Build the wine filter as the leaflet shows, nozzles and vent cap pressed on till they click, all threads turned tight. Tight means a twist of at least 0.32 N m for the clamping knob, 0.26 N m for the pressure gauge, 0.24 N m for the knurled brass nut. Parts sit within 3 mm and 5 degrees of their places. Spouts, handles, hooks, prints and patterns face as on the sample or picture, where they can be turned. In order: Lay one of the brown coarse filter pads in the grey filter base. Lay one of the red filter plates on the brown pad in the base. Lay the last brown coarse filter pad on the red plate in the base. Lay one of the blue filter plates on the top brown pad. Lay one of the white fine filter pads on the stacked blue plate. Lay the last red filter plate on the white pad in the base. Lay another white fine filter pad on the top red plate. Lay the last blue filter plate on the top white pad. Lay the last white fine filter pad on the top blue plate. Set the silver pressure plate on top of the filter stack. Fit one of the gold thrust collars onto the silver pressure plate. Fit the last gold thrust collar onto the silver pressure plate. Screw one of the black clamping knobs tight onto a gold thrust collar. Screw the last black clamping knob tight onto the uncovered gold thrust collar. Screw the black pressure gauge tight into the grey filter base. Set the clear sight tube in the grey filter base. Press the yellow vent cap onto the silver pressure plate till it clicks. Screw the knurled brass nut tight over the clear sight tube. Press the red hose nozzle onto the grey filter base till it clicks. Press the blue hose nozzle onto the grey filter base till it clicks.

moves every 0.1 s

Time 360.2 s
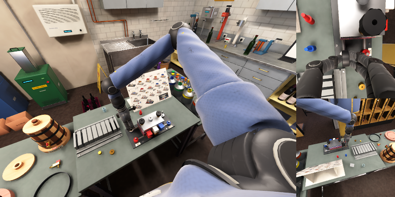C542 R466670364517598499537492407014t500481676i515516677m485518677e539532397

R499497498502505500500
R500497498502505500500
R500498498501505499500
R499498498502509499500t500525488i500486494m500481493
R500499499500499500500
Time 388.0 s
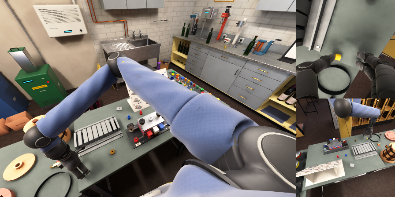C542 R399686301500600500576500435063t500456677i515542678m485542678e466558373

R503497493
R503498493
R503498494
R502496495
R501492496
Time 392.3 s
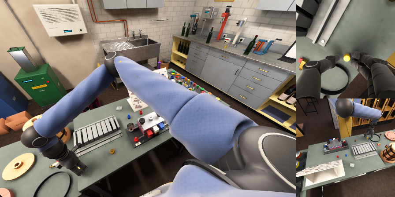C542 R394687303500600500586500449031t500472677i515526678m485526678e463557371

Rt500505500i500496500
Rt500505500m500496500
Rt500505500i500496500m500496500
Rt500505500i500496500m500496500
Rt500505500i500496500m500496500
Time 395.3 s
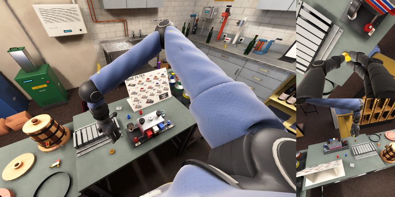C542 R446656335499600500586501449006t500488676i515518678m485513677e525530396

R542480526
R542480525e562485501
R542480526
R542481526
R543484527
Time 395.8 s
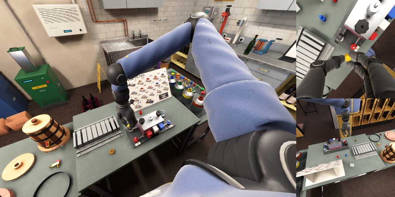C542 R469645351499600500586501449006t500488676i515518678m485513677e560523396

R543487527e562493489
R543491528e557483484
R543494528e556488482
R543498527e557503483
R540503525e552513485
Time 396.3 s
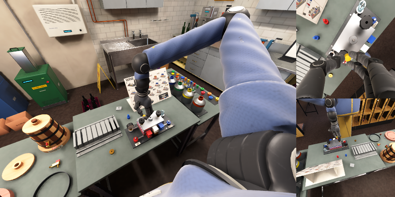C542 R494641367499600499586500449006t500488676i515518678m485513677e593519388

R529509518e536513489
R516511511
R506507504
hold
hold
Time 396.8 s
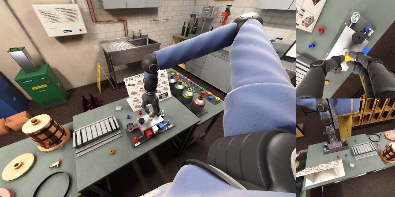C542 R503645373500600499586500449006t500488676i515518678m485513677e603523384

hold
Rt500509496i500488495
hold
hold
hold
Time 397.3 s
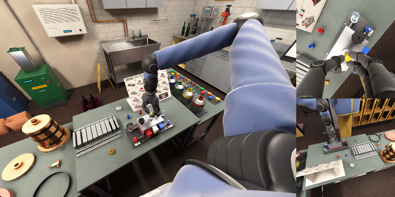C542 R503645373500600500586500449006t500487676i515517678m485513677e603523384

hold
hold
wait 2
R497505498499500498500
R496511499498500496500
R496509500
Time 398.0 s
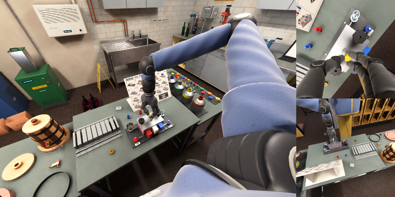C542 R502649373503600498586496449006t500487676i515517678m485513677e599523386

R498504500500500499500
R501502499
R501502500
R500502499
R499502498
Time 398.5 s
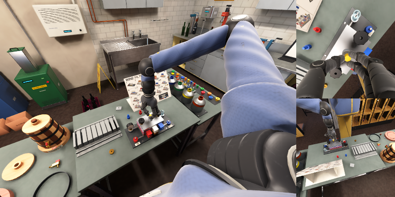C542 R502651373504600498586496449006t500487676i515517678m485513677e597525387

R499501498
R499500499
hold
hold
R500502498t500513494i500486494m500493497
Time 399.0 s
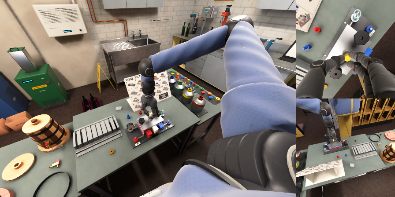C542 R502651373504600498586496449005t500487676i515517678m485513677e597525387

R500505498t500522489i500479491m500485494
R499505499t500528485i500474488m500481491
R499504499i500474488
R499507498i500473487
R500508498
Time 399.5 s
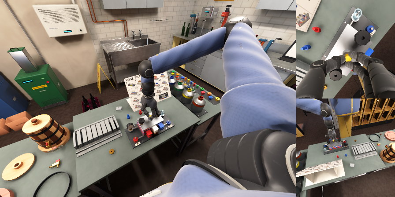C542 R502653374504600498586496449001t500489675i515517677m485509675e597526388

R500510498t500527484i500476490m500484492
R500512498
hold
Rm500492497
R502506496
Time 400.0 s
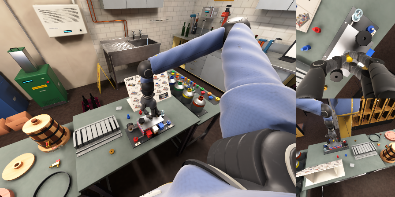C542 R502654374505600498586495449000t500492673i515519676m485496669e596527389

R502502496
R502498496e506498497
R502494496e505497497
hold
R501498494t500522488i500480492
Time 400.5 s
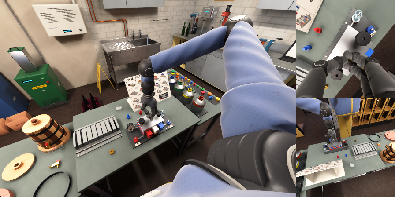C542 R502652374504600498586496449000t500496672i515502672m485497670e597525387

Rm500495498
Rt500521488
R500498498500500500500t500522487m500494498
Ri500489495
Rt500522487
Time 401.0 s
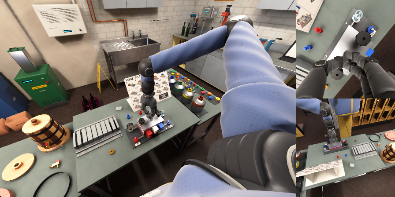C542 R502652374503600498586496449000t500496673i515503673m485497671e597525387

Rm500493497
R500499499i500488494
Rt500523487
Rt500522487
hold
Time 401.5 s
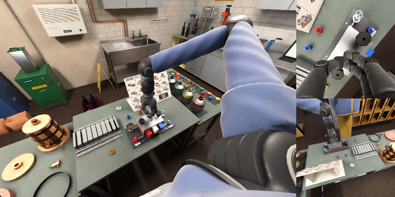C542 R501652375503600498586496449000t500497673i515503674m485498671e597525387

R500499499t500521486
Ri500488494m500494497
Rt500520486i500489494
R500498497t500519486m500495497
Ri500490494
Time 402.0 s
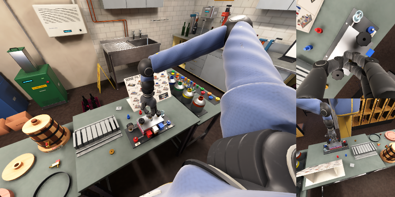C542 R501652375503600498586496449000t500497673i515503673m485498670e597525387

Rt500515488i500493495m500498498
Rt500499497i500506501m500511504
Rt500477503i500522505m500528508
Rt500469504i500529506m500535509
Rt500470505m500532509
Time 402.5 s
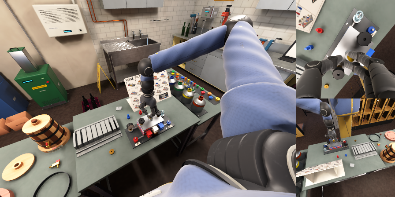C542 R501651375503600498586497449018t500474675i515521676m485508672e597525387

Rt500486502i500519503m500530507
Rt500497501i500513503m500530508
Rt500501501m500530508
Rt500502500i500499500m500512502
Rt500502500i500495499m500496499
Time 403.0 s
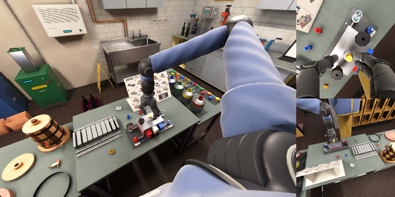C542 R501652375503600498586496449047t500468676i515534679m485539680e596525388

Rt500502500i500494499m500490498
hold
Rt500501500m500495499
Rt500501500i500498500m500497500
Rm500498500
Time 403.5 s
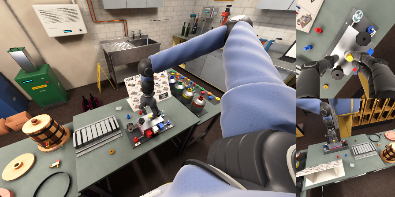C542 R501652375504600498586496449037t500470676i515528678m485529678e597525388

Rt500501500
Rm500499500
hold
R500499498
R502499495
R504498494
R503494495501500501500
R501491497501500502500
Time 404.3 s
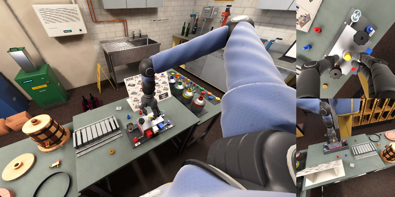C542 R503651373503600499586497449035t500470676i515528678m485528678e599525387

R501491497501500502500
R501493498501500502500
hold
R499498499
hold
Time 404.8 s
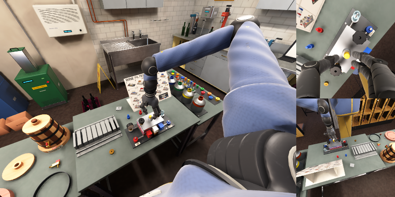C542 R503649373500600500586500449035t500470676i515528678m485528678e602525385

hold
hold
R501497498t500504501i500494500m500495500
R503496498
Rt500505500i500494500m500495500
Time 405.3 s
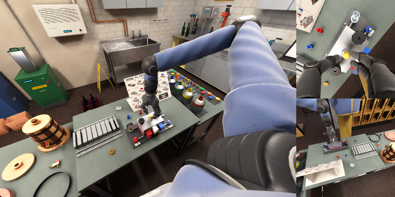C542 R504648373500600500586500449028t500474677i515523678m485524678e603525385

Rt500506500i500494500m500495500
R499500498t500506500i500494500m500495500
R499501498t500506500i500494500m500495500
Rt500506500i500494500m500495500
Rt500506500i500494500m500495500
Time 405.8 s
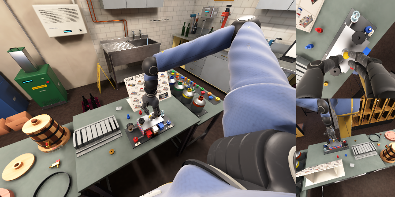C542 R504649373500600500586500449011t500482677i515515679m485517678e603525385

R500499499t500506500i500494500m500495500
Rt500506500i500494500m500494500
Rt500506500i500494500m500494500
Rt500505500m500494500
R499500498t500504499i500496499m500497499
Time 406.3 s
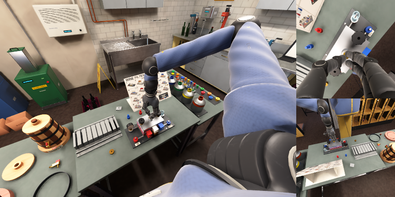C542 R504649373500600500586500449000t500491677i515507679m485509678e603525385

R499502498t500511495i500491496m500491496
R500503498t500513494i500490495m500490496
R500503498t500529482i500475486m500477488
R500505498i500475487
R500507498
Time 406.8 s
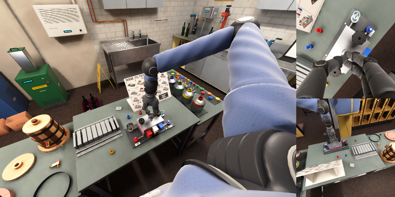C542 R504650373500600500586500449000t500493676i515505678m485506677e603526386

R500508498i500476487m500479489
R500510498
R500512498
R500514498
R499499499500500500500
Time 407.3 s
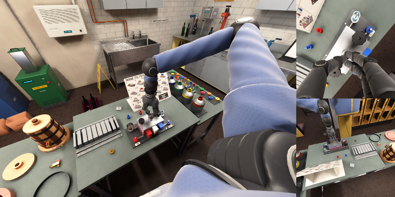C542 R503650374500600501586500449000t500493676i515505678m485506677e602526386

hold
hold
hold
hold
hold
R497492494500501500500t500528483
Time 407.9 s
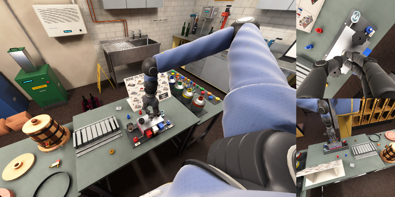C542 R504649373500600501586500449000t500494676i515505678m485506677e603526385

R492485489t500518489i500486492m500488493
R482481479499501500500t500492499i500510499m500510500
R474484471t500475502i500520501m500518501e471487508
R467491467500502500500i500527502m500525503e459486511
R464498467t500478503m500521502
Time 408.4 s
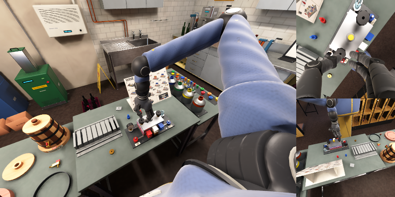C542 R490643360500600501584500446027t500475676i515524678m485524678e588519389

R463506468500501500500t500489501
R463512470t500494500i500505500
R464517472e447510511
R463519474e448512509
R463521475e449516507
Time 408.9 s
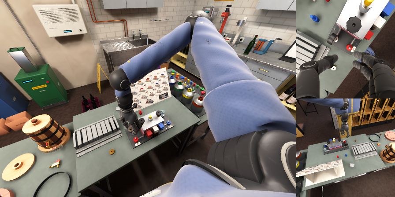C542 R470652345501600501584500446043t500466676i515532678m485532678e555522396

R463523476499499500500e450520505
R464524477e451521502
R464525478500499501500e453522500
R464525477e454523498
R464524477500499501500e455523496
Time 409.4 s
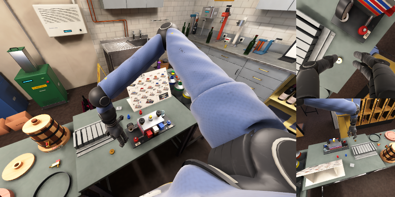C542 R450666333501600500585499447043t500466676i515532678m485532678e524532396

R466523479500498501500
R470523481
R480521487
R489518493
R496510496
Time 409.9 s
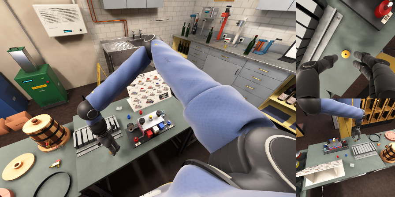C542 R438678326501600500586499449044t500466676i515532678m485532678e507544393

hold
hold
hold
hold
R499508499
R498516499
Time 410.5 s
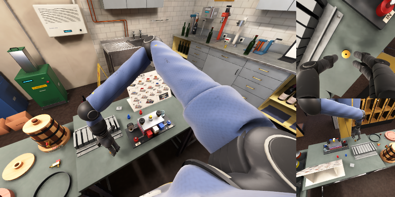C542 R438680326500600500586500449044t500466676i515532678m485532678e506546393

R498518499e496513499
R498515499500500499500
R500509498
hold
hold
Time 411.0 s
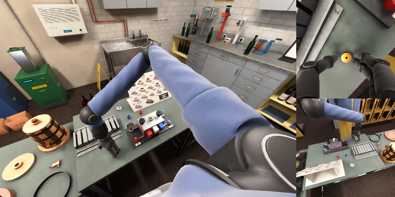C542 R438687326501600499586499449044t500466676i515532678m485532678e504551393

R499499499
hold
R499501499
R500503499
R500503499
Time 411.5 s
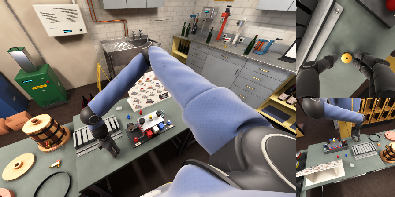C542 R437688326501600499586499449043t500467676i515532678m485532678e504551393

R500499499
hold
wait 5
R500501498
R500502498t500503500i500496500m500496500
R500502498t500511500i500488500m500488500
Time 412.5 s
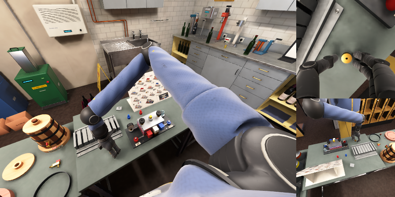C542 R437688326501600500586499449041t500467676i515531678m485530678e504552393

hold
Rt500511500i500488500m500489500
Rt500504500i500495500m500495500
Rt500501500i500499500m500499500
Rt500504498i500498498m500498498
Rt500506498i500496498m500497498
R500501499
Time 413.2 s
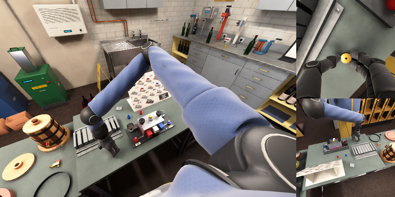C542 R437688326500600500586499449024t500475676i515522678m485521678e504552393

R501494498m500496499
R501486498
R502480500
R505478503
R513475509501499500500
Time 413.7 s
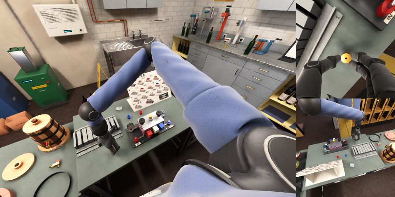C542 R440679327501600500586499449023t500476676i515522678m485521678e507546394

R521471515501498501500
R527467518500498500500e543472508
R529464521500498500500e546469505
R530464521500498500500e551471504
R531465522500498499500e554475503
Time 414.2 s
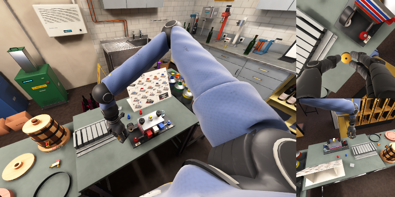C542 R455661339499600500588501453023t500476676i515522678m485521678e530531397

R532466523500497499500e555476500
R532468524500497499500e556478497
R533470525500498499500e558481495
R534472525500497499500e559485493
R536477528500496499500e560490491
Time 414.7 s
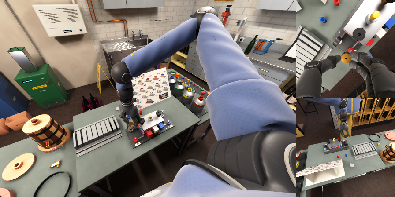C542 R474644354499600500591500458023t500476676i515522678m485521678e561518395

R537482530500496499500e560495489
R537487531501496500500e559499487
R538491532501495499500
R538494533500495499500
R537497532500495499500e552510485
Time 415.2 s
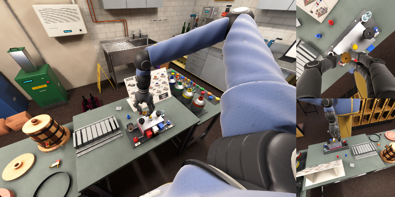C542 R495639372499600499594500466023t500476676i515522678m485521678e594519387

R538498532501495499500e548508483
R538499533501495499500e547510482
R538503532501495500500e542516482
R538507532501495500500e537517483
R536515530501497499500e531517486
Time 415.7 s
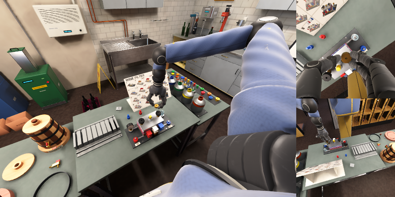C542 R517643391499600499597500475023t500476676i515522678m485521678e618525377

R532524526501499499500e524519489
R526532521501501499500e518522493
R521536516501502500500e513520495
R513532509501502500500
R506523503501502500500
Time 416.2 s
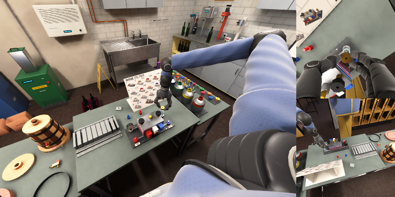C542 R529661400500600499596500474023t500476676i515522678m485521678e626535374

R501511500
hold
R499498498
hold
hold
hold
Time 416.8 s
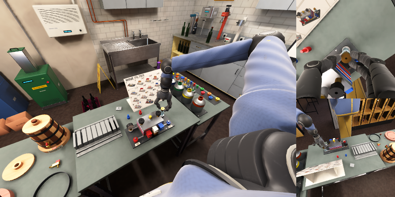C542 R530663400500600500596500473023t500476676i515522678m485521678e626536374

R499504498
R499508497
R499507498
R500503500
R500501500
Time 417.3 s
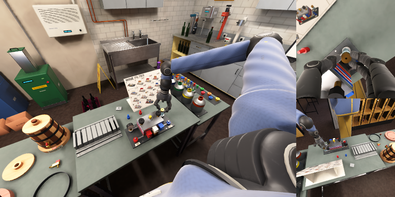C542 R530666400500600500596500473023t500476676i515522678m485521678e625538375

R500500500
R500501499
R500502499
hold
hold
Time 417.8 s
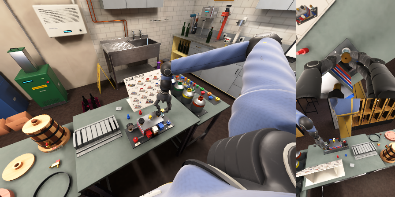C542 R530668401500600500596500473023t500476676i515522678m485521678e625538375

hold
R499499498
R499501498
R500502499
R500502499
R500498499
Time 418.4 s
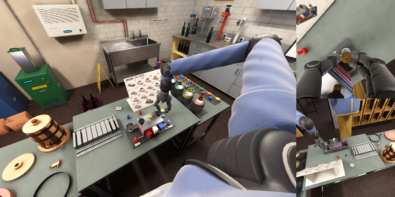C542 R530669401500600500596500473023t500476676i515522678m485521678e625539375

hold
R499499499
hold
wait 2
R499498499500520499500
R499498499500540500500t500508497i500493498m500494498
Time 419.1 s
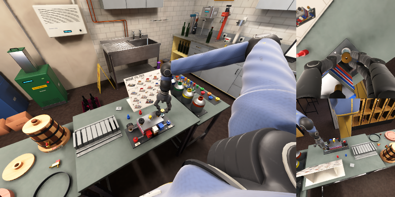C542 R530668401500600500592500461023t500476676i515522678m485521678e625539375

R500499498501546500500t500510496i500491497m500492497e504504498
R500499498501546500500m500492498
R499499498500537500500t500506498i500495499m500496499
R499498498499518500500t500501500i500500501m500501500
Rt500499500i500502500m500502500
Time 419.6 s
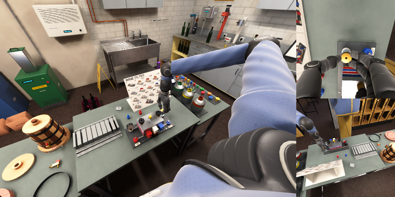C542 R530668401500600500546500411023t500476676i515522678m485520678e625541375

R499499498500500500500t500497500i500503500m500504500
Rt500496500i500504499m500504500
Rt500494500i500506500m500508500
hold
hold
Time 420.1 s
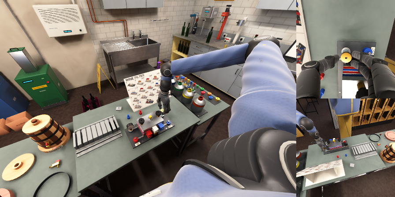C542 R530668401500600500546500411036t500470676i515529678m485528678e626541375

hold
hold
R500498498500498500500
R500498498500495500500
R499499499500494500500
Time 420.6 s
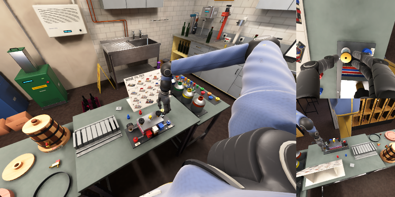C542 R530668401500600500550500414038t500469676i515530678m485530678e626541375

R499499499
R506499497501496500500
R518501494501490500500e517502488
R525502492500486500500
R524501493500485500500t500502500
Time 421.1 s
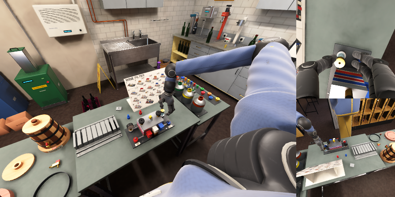C542 R537669399500600501564501424046t500461677i515530678m485530678e632542370

R519500490500484499500t500507499
R512500486500484499500t500510499
R505499482499483499500t500512498
R497498480499482500500t500510498
R489498480499481500500
